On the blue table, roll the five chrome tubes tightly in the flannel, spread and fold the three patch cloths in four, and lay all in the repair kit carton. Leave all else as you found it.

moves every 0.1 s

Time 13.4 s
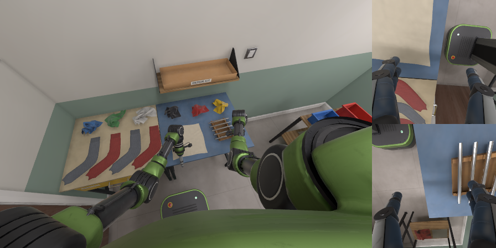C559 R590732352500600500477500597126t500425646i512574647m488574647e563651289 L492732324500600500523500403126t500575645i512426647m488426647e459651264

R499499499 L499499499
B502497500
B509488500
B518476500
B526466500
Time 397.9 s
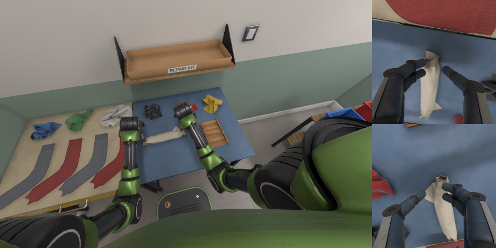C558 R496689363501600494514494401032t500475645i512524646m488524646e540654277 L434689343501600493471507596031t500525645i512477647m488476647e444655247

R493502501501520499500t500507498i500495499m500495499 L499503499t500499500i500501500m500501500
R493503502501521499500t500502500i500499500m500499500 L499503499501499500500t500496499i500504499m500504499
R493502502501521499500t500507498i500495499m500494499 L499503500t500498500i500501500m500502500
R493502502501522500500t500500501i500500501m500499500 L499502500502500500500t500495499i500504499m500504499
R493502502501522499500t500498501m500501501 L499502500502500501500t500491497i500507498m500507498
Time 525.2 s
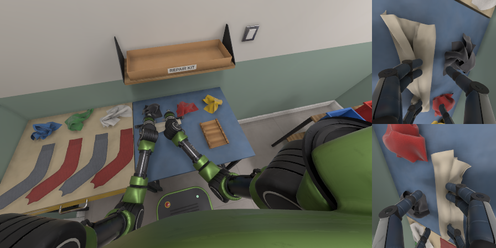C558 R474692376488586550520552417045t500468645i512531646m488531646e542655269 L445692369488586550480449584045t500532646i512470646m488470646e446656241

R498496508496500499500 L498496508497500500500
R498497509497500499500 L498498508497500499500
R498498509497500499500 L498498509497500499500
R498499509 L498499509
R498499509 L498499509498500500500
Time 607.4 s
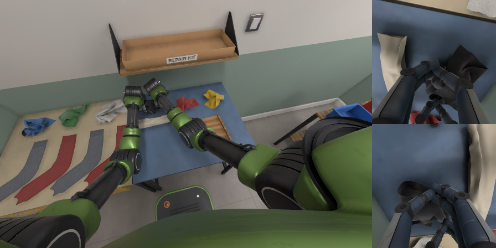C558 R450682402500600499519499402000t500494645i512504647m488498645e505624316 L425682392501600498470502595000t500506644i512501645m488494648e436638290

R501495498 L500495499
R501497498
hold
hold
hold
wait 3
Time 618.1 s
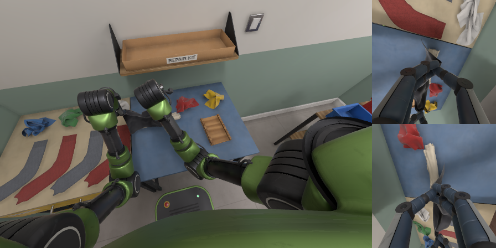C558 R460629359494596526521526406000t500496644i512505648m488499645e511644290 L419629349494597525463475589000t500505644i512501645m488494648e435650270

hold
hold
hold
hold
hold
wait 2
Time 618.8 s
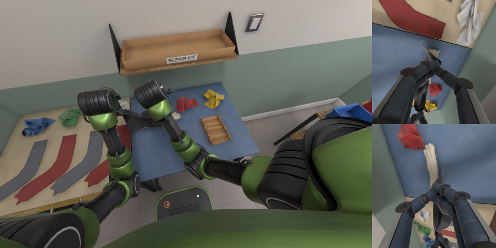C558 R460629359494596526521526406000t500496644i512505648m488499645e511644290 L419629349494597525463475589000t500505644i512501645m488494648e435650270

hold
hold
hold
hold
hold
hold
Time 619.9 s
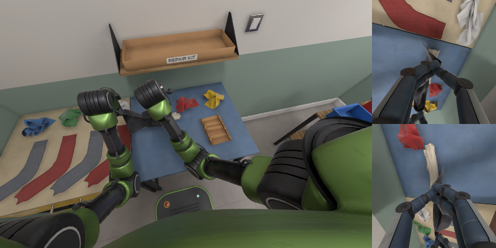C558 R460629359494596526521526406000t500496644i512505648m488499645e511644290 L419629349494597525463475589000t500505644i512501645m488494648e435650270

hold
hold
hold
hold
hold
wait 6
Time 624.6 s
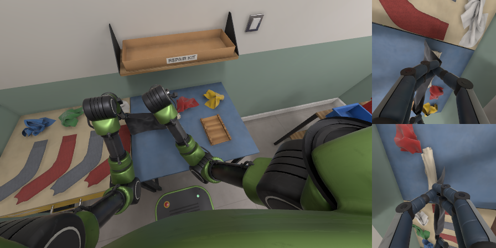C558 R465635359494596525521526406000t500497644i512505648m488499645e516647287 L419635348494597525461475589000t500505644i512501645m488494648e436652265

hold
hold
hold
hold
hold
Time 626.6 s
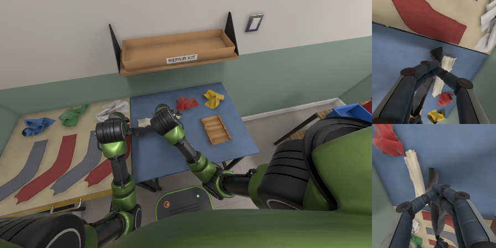C558 R470652346494596526521526406000t500497644i512505648m488499645e531655272 L423652335494597525461475588000t500505644i512501645m488494648e439657239

R506525478 L506524478
R506525478 L506524477
R506524478 L506524477
R505524478500499500500 L506525477
R505524477 L506525478500499500500
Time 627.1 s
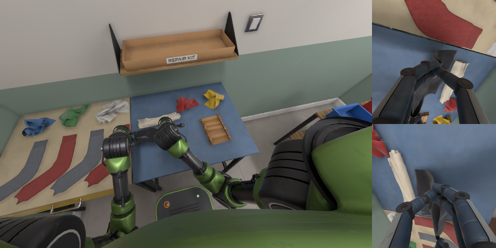C558 R472663337494596526522526406000t500497644i512505648m488499645e541657263 L425663325494597525460475588000t500505644i512501645m488494648e440656222

R506525478 L506525478
R506525478 L506525478
R506525478 L505525478
R505525477 L506524477
R506524477 L506523476
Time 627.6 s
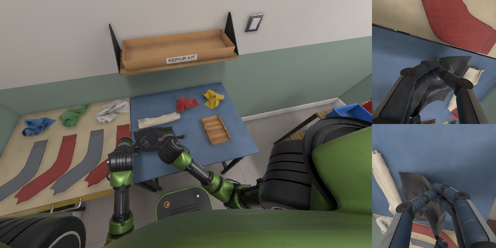C558 R474674327494596526522526406000t500497644i512505648m488499645e551657257 L428674316494597524460475588000t500505644i512501645m488494648e440653206

R506523476 L506522475501499500500
R507520474 L507520474
R507518472 L507518473
R507516471 L507516471
R507514471 L507514471500500499500
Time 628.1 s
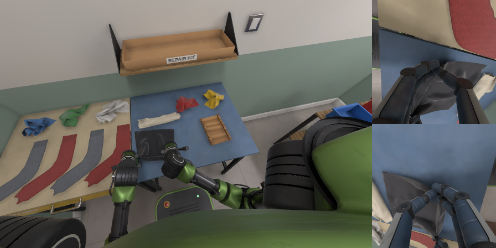C558 R477683316494596526522527406000t500497644i512505648m488499645e561656253 L430683305494597525459474587000t500505644i512501645m488495648e437646190

R507512471 L507512471
R507510473 L507509473
R506507478 L506507478500499500500
R505505483 L505504484
L503502490
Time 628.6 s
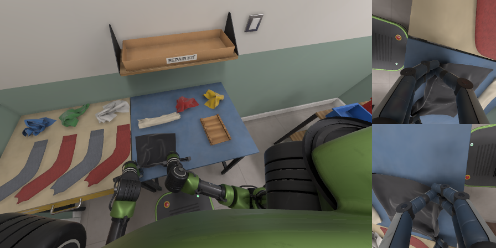C558 R479687305493596526522527406000t500497644i512504647m488499645e569654254 L433687294494597525458475587000t500505644i512501645m488495648e432639180

hold
R500500499
L500500500
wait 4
L500500501
R500501500
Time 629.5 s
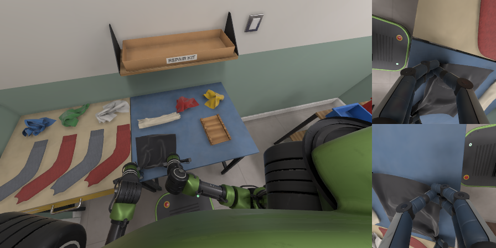C558 R480687304494596526522526406000t500497644i512503647m488499645e569654254 L433687293494597525458475587000t500505644i512501645m488495648e431639179

hold
hold
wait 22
R501497500 L501498500
R501492500e499493500 L501493500e500493500
R500486500e499486500 L500486500e500486500
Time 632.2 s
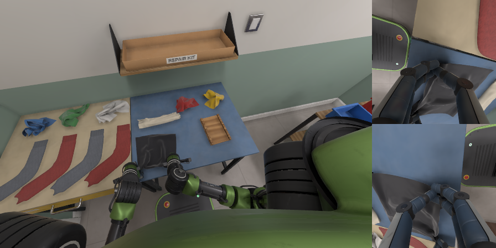C558 R480686304494596526522526406000t500497644i512503647m488499645e569654254 L433686293494597525458475587000t500505644i512501645m488495648e431638179

R500479500e499479500 L500479500e501478500
R500474500e499476500 L500474499e500476500
R500469500e498475500 L501469499e500475500
R500470500e498475500 L501470500e500475500
R501472500i500483491e499475500 L500473500e500475501
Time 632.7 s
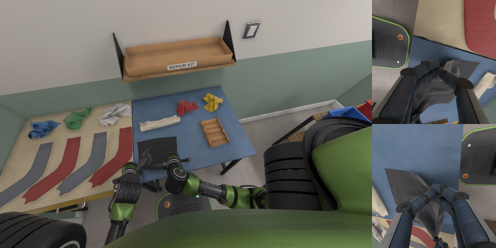C558 R483683302493596526523526406000t500497644i512502647m488499645e573652252 L437683290494597525457475587000t500505644i512501645m488495648e435636176

R501475500e500475500 L500475500e501475500
R501475499e500475500 L500474500e501475500
R500475499e499475500 L501475500e500475500
R500475500e499475500 L501474500e500475500
R500476500e499475500 L500476500e500475500
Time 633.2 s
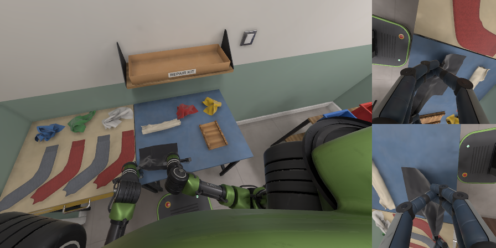C558 R484685301493596526523526406000t500498643i512501646m488499645e574654252 L438684289494597525457475587000t500505644i512501645m488495648e437638175

R501475500e499475500 L500475500e501475500
R501476500e500475500 L500476500e500475500
R501475500e500475500 L501475500e500475500
R500475500e499475500 L501475500e500475500
R500475500e499475500 L500475500e500475500
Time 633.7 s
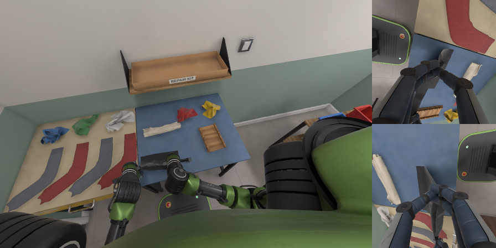C558 R479686303494596526521526406000t500498643i512501646m488499645e568654252 L432686293494597525458475587000t500505644i512501645m488495648e429638178

R500475500e499475500 L500475500e501475500
R500475500e500475500 L500475499e500475500
R501475499e500475500 L500475499e500475500
R501475499e500475500 L500475499e500475500
R501478500e500475500 L500477500e500475500
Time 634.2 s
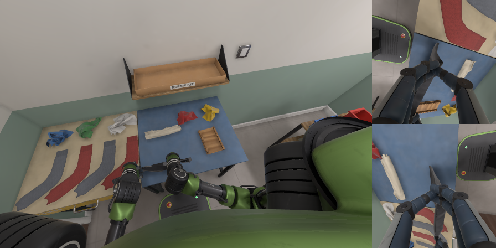C559 R484686298493596526523526406000t500498643i512501646m488499645e574654249 L438686286494597525457475587000t500505644i512501645m488495648e436638172

R500482500e500475500 L501482500e500475500
R500488500e500482500 L501488500e500482500
hold
L500498500
hold
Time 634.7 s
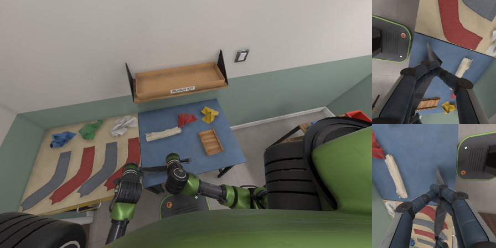C558 R481691304494596526523526406000t500498643i512501646m488499645e571658254 L434691293494597525457475587000t500505644i512501645m488495648e432642178

hold
hold
hold
hold
hold
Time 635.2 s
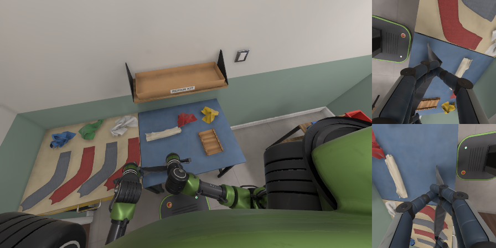C558 R481691304494596526523526406000t500498643i512501646m488499645e571658254 L434691293494597525457475587000t500505644i512501645m488495648e432642178

hold
hold
hold
hold
hold
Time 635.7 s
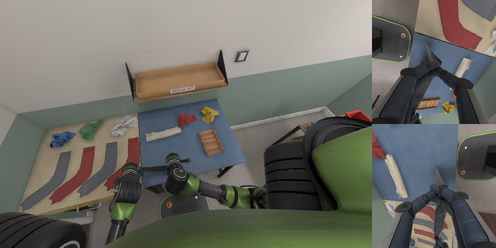C558 R481691304494596526523526406000t500498643i512501646m488499645e571658254 L434691293494597525457475587000t500505644i512501645m488495648e432642178

hold
hold
hold
hold
hold
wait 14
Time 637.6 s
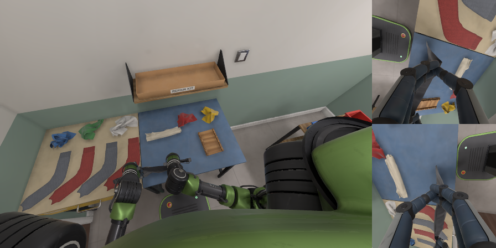C558 R481691304494596526523526406000t500498643i512501646m488499645e571658254 L434691293494597525457475587000t500505644i512501645m488495648e432642178

hold
hold
hold
hold
hold
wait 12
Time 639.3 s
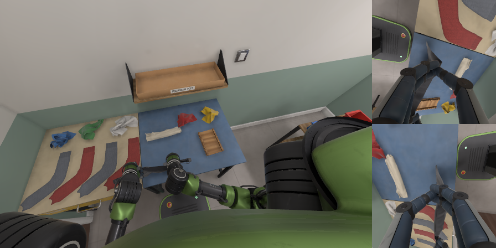C558 R481691304494596526523526406000t500498643i512501646m488499645e571658254 L434691293494597525457475587000t500505644i512501645m488495648e432642178

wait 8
R502498498498500499500 L501498498498500499500
R503497496495500499500 L502497495495500499500
R505494493492500498500 L503494492492500498500
R506493490489500497500 L503493490489500498500
R507492488487500496500 L503492488487500497500
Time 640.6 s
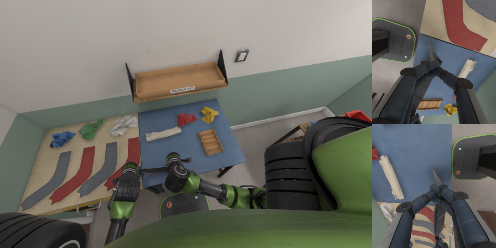C558 R482689302496598518523518404000t500498643i512501646m488499645e570658254 L435689290496598517457483588000t500505644i512501645m488495648e434644180

R507492488485500496500 L504493487485501496500
R506493488484500496500 L504494487485501496500
R506495487484500496500 L504495486484500496500
R505497485485500496500 L504497485485500497500
R505499484486500497500 L504499484486500497500
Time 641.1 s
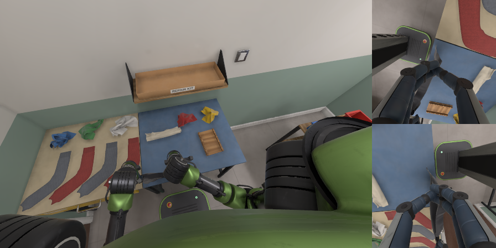C558 R485687296501600497523497403000t500498643i512501646m488499645e564659254 L436687285501600497457503590000t500505644i512501645m488495648e437648187

R505501482487500497500 L505501482486500497500
R505503481487500497500 L505503481487500497500
R504507485488500497500 L504507485488500497500
R502511491489500497500t500504499i500498498m500499499 L503512491489500497500
R501515497492500498500 L501515497492500498500
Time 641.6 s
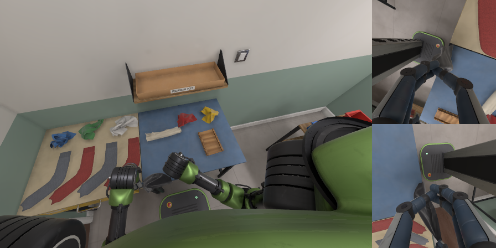C558 R487689289506597476523475406000t500497644i512501646m488500645e562660254 L438689277506597476458524587000t500505644i512501645m488495648e439651191

R500517501495500499500m500499499 L500516501495500499500
R500515502t500502499i500498499m500500499 L499515502497500499500
R500511502t500499500i500500499m500501500 L500511502
R500506501t500498501i500501500m500502501 L500506501
R500503500500500500500t500499500i500500499m500501500
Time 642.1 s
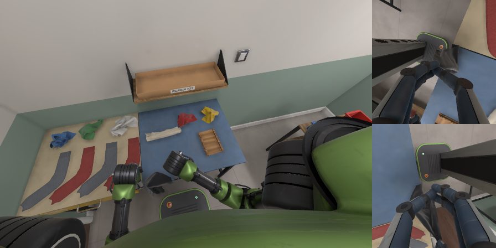C558 R487695289507596472522471407000t500496644i512504647m488503646e562660253 L438695277507596471458529586000t500505644i512501645m488495648e440652193

Ri500499499
hold
Ri500498499
hold
hold
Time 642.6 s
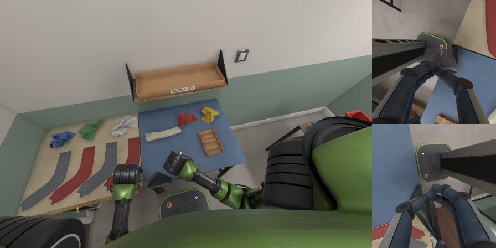C558 R487695289507596472522471407000t500496644i512504646m488503645e562660253 L438695277507596471458529586000t500505644i512501645m488495648e440652193

hold
hold
hold
hold
hold
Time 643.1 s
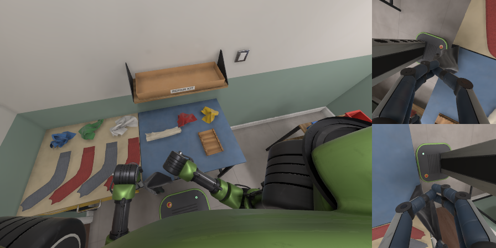C558 R487695289507596472522471407000t500496644i512504646m488503645e562660253 L438695277507596471458529586000t500505644i512501645m488495648e440652193

hold
hold
Rt500499499
hold
Rm500501501
hold
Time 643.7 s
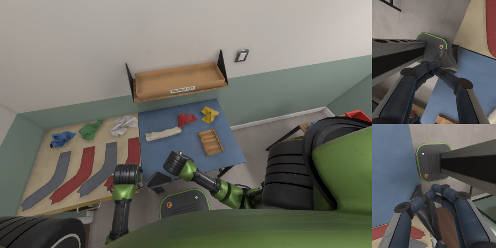C558 R487695289507596472522471407000t500495643i512503646m488503645e562660253 L438695277507596471458529586000t500505644i512501645m488495648e440652193

hold
hold
hold
Rm500501500
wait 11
Ri500498500
Rt500500501m500500501
Rm500499500
hold
hold
hold
hold
hold
hold
hold
hold
hold
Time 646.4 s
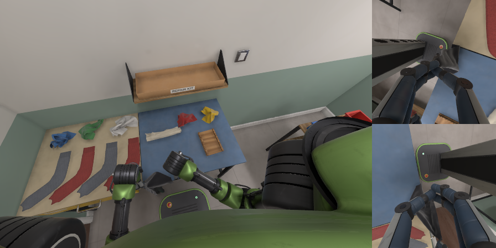C558 R487695289507596472522471407000t500495644i512503647m488503646e562660253 L438695277507596471458529586000t500503643i512501645m488500646e440652193

hold
Lm500514492
hold
Lt500493497i500504498m500505497
hold
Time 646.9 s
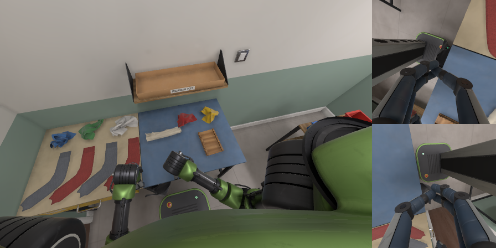C558 R487695289507596472522471407000t500495644i512503647m488503646e562660253 L438695277507596471458529586000t500503644i512500646m488500646e440652193

Li500505497
Lt500494498i500503498m500504498
Lt500498499i500501499m500501499
Lt500502501i500498501m500499500
Lt500502500i500498500
